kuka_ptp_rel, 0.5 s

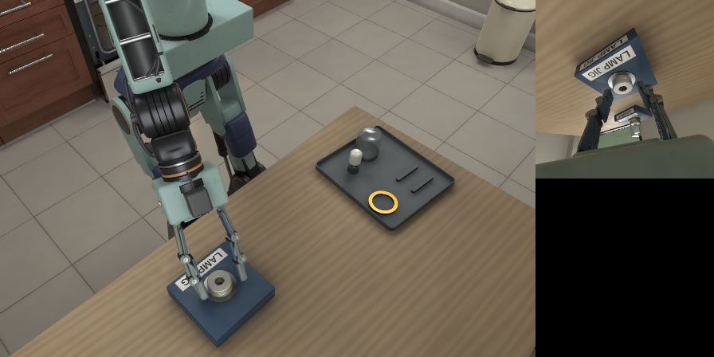R joints 56 40 21 114 -14 -1 -12, 520 -321 68, 51 -15 -85, 29 96 0, 56. Torso joints 418. Base. Camera 842 -527 729, -47 46 -75, 71 71 -1

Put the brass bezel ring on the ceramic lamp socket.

PTP_REL {A1 4.65, A2 -1.61, A3 11.13, A4 -0.03, A5 -4.31, A6 9.92, A7 -6.65}
GRIP(73.8)
